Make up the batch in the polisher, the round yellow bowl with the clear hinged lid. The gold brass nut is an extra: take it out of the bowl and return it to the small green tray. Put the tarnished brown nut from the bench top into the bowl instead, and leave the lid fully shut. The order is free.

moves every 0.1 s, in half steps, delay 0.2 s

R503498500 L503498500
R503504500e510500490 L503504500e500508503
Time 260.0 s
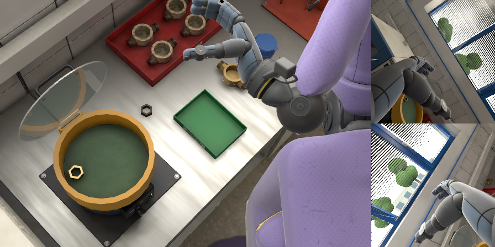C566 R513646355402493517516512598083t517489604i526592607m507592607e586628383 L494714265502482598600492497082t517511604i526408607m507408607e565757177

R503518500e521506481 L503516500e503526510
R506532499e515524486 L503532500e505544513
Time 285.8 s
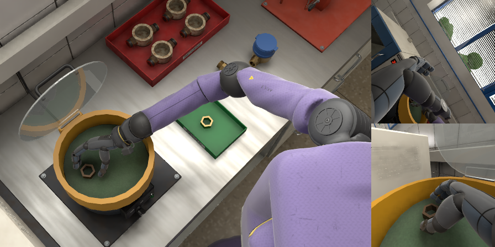C566 R450808354468571437407488534058t516503605i526577606m507577606e551751395 L494729265502483598600491496082t517511604i526408607m507408607e567775182

R526396518514508508500t501497500i500504500m500504500e546484539
R526390518517508507500
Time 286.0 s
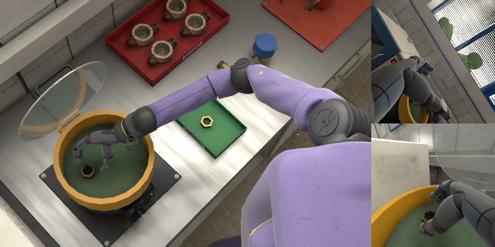C566 R452798356465573441408485535060t516502606i526578606m507578606e558751399 L494729265502483598600491496082t517511604i526408607m507408607e567775182

R529392518517510507500t500495500i500505500m500505500
R528392520517510507500
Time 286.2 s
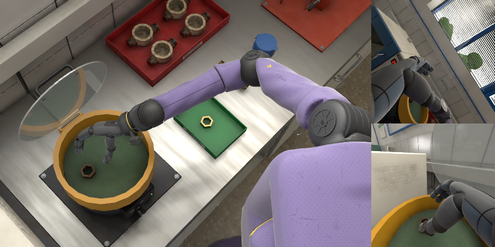C566 R455787358461575447409480537064t517501606i526580606m507580606e562748403 L494729265502483598600491496082t517511604i526408607m507408607e567775182

R526394518517508507500t500495500i500505500m500505500
R522392521519508508500
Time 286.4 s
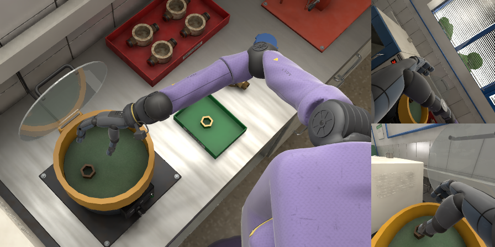C566 R458775361457577454412475540069t516498606i526582606m507582606e565745407 L494729265502483598600491496082t517511604i526408607m507408607e566775182

R518394520517508507500t500496500i500505500m500505500
R512394521517510507500e499452519
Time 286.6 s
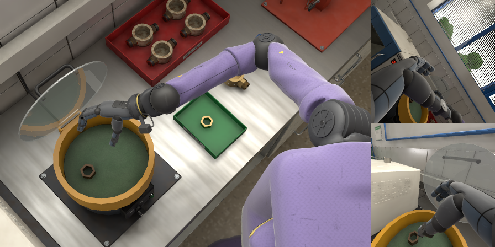C566 R460763364453579461414469541074t516495605i526585606m507585606e567740410 L494729265502483598600491496082t517511604i526408607m507408607e566775182

R503396524517510507500t500495499i500506500m500506500
R493398527518510505500
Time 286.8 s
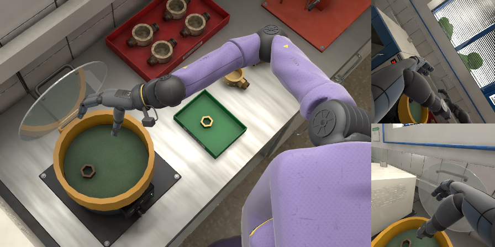C566 R461752366450580467416464542079t516493605i526588606m507588606e567734412 L494729265502483598600491497082t517511604i526408607m507408607e567775182

R479412529518508505500
R464434531517508507500
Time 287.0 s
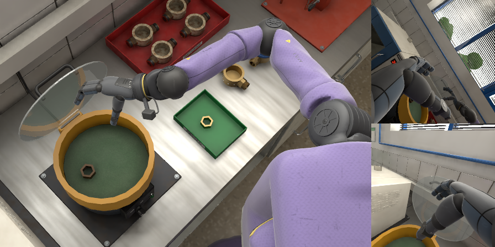C566 R460741370447581475419460542083t516490605i526591606m507591606e565731413 L494729265502483598600491497082t517511604i526408607m507408607e567775182

R454464531517508507500
R449494528515508506500
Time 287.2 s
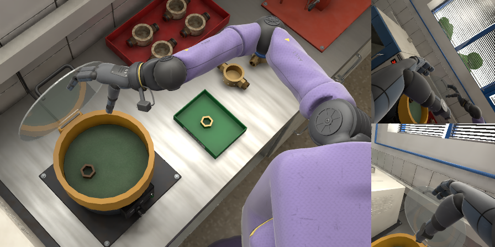C566 R456734374444581482421455542083t516489604i526592607m507592607e562730411 L494729265502483598600491497082t517511604i526408607m507408607e567775182

R456518521513506506500
R469528513510506507500
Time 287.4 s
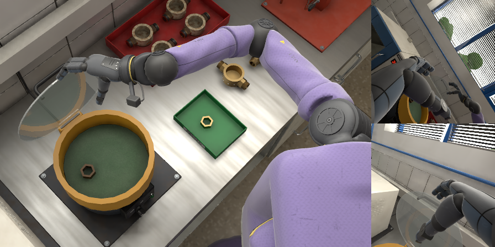C566 R450733377442581488423451542083t516489604i526592606m507592606e558732409 L494729265502483598600491497082t517511604i526408607m507408607e567775182

R481528509508504503500
R492520504504502501500
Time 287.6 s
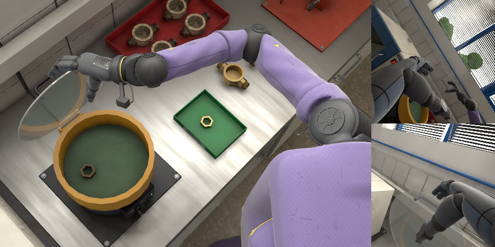C566 R446736379440580493425448541083t516489604i526592606m507592606e556734407 L494729265502483598600491497082t517511604i526408607m507408607e567775182

R497512500503502502500
hold
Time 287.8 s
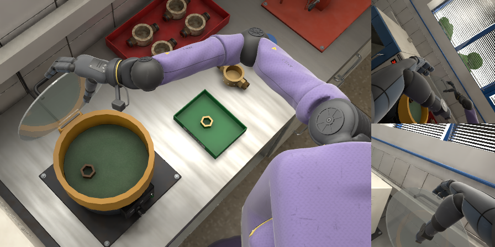C566 R445739380440580494426447541083t516489604i526592606m507592606e555735406 L494729265502483598600491497082t517511604i526408607m507408607e567775182

hold
hold
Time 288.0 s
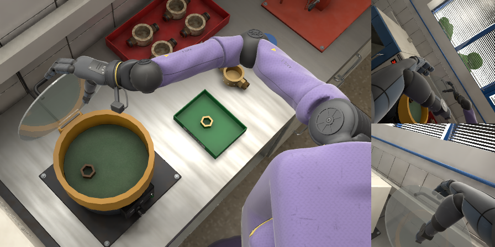C566 R445740380439579495426446541083t516489604i526592606m507592606e555736406 L494729265502483598600491497082t517511604i526408607m507408607e567775182

hold
hold
R503494500
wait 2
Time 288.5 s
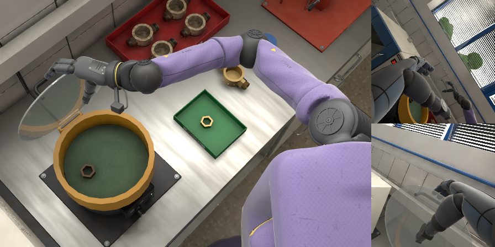C566 R444740380439579495426446541083t516489604i526592606m507592606e555736406 L494729265502483598600491497082t517511604i526408607m507408607e567775182

R503496500
hold
R504496498
R509498494
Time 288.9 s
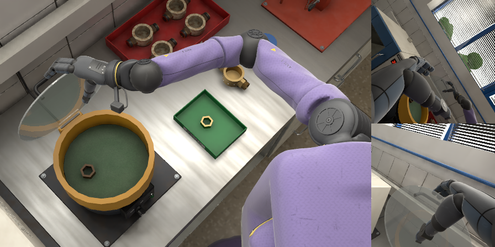C566 R444739380439579495426446541083t516489604i526592606m507592606e555736406 L494729265502483598600491497082t517511604i526408607m507408607e567775182

R514500488
R523500477498498499500
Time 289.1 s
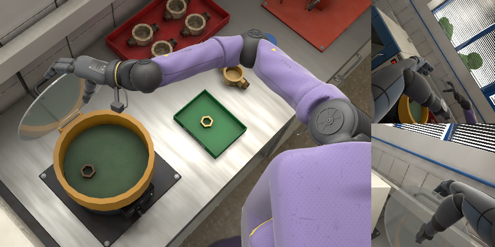C566 R445740380439579495426446541083t516489604i526592606m507592606e555736406 L494729265502483598600491497082t517511604i526408607m507408607e567775182

R535504468497498498500
R544512458498500496500e513500506
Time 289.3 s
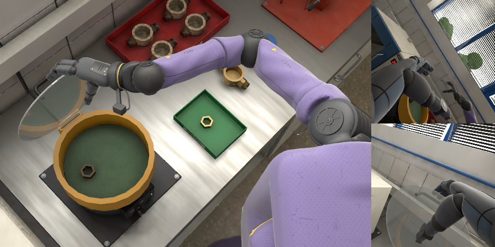C566 R447740378440580495426447541083t516489604i526592606m507592606e556736407 L494729265502483598600491497082t517511604i526408607m507408607e567775182

R552520451496500495500
R556530444
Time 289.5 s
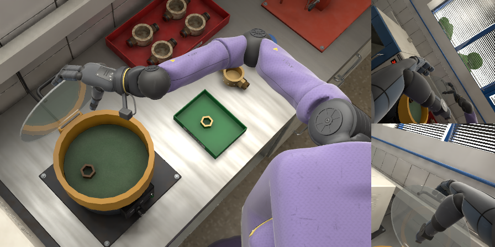C566 R452741373441580494425448541083t516489604i526592606m507592606e558736408 L494729265502483598600491497082t517511604i526408607m507408607e567775182

R557542443
R560552439502500504500
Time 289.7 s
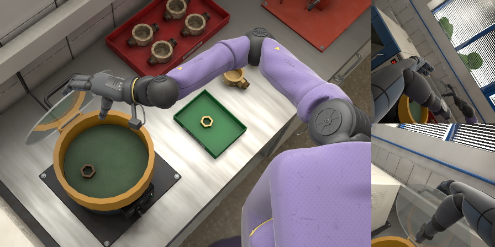C566 R458745368442581493425449542083t516489604i526592606m507592606e560737408 L494729265502483598600491496082t517511604i526408607m507408607e567775182

R560562439506500509500
R557570443508498513500
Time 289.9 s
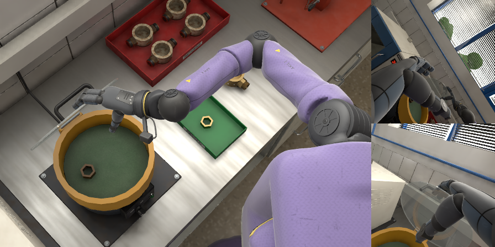C566 R464751361441580493425448542083t516489604i526592606m507592606e562741407 L494729265502483598600491496082t517511604i526408607m507408607e567775182

R555574446510498517500e525554478
R551578448509500519500e526556474
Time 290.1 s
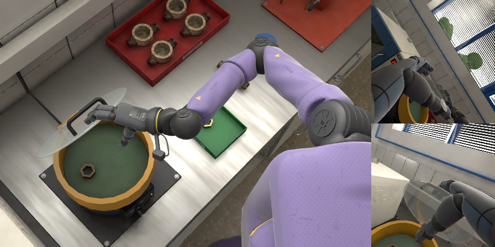C566 R470759355437578496428444540083t516489604i526592606m507592606e565747405 L494729265502483598600491496082t517511604i526408607m507408607e567775182

R545580453507500517500
R542588458507500515500
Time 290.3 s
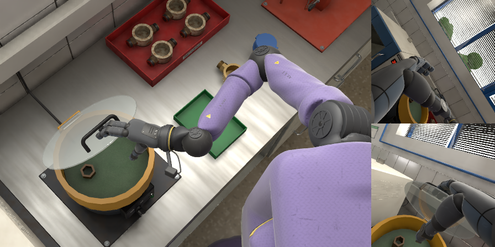C566 R475768350432573498432437538083t516489604i526592606m507592606e568753403 L494729265502483598600491497082t517511604i526408607m507408607e566775182

R537592465508500513500
R530588472508500513500e523544464
